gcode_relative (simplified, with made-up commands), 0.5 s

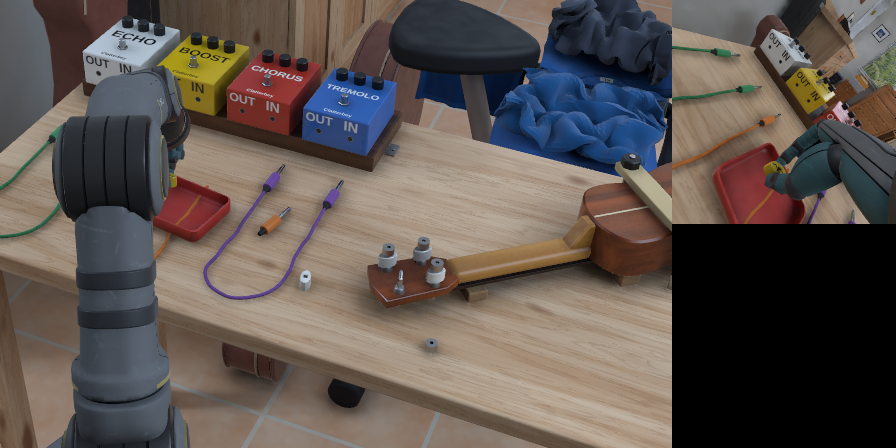R 442 356 56, -1 0 -100, 84 54 -1, 2, tips 13 29 105, 13 49 105, 6 38 53. Base. Camera -300 -484 878, 62 47 -63, 63 -77 5

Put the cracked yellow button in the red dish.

G91 G1 X0.1 Y0.0 Z-34.0 A0.0 B0.0 C0.0 S0.4
